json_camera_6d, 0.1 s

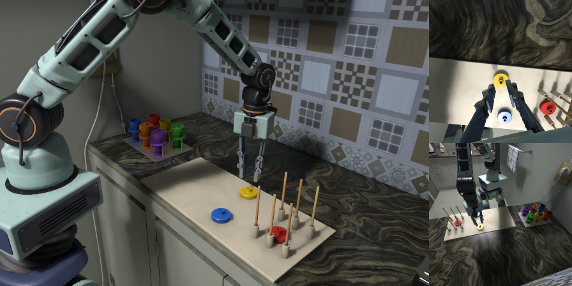R 102 83 963, -3 91 42, 89 21 -41, 30. Base. Camera 560, 2 -91 -42
{"arm": {"position": [0.102, 0.083, 0.963], "rotation": [0.457, -0.362, 0.813, 0.889, 0.211, -0.405], "gripper": 0.030}, "base": [0.000, 0.000, 0.000]}

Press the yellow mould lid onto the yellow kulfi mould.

{"arm": {"position": [0.102, 0.086, 0.962], "rotation": [0.457, -0.360, 0.814, 0.889, 0.208, -0.407], "gripper": 0.030}, "base": [0.000, 0.000, 0.000]}
